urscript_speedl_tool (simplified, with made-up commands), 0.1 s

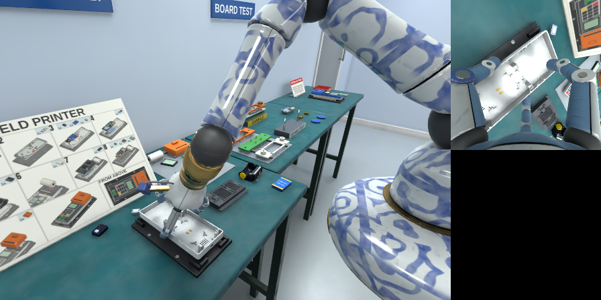R -120 410 462, -39 87 29, 19 -23 95, 90, tips 0 -55 147, 41 23 146, -49 29 146. Base. Camera 469, 1 45 89, 100 -2 0

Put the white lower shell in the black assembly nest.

speedl(in_tool([-0.015, -0.008, 0.036, 0.00, 0.00, 0.00]), a=5)
rq_move(126)
set_thumb([0.000, 0.000, 0.000])
set_index([0.000, 0.000, 0.000])
set_middle([0.000, 0.000, 0.000])
set_base([0.000, 0.000, 0.00])
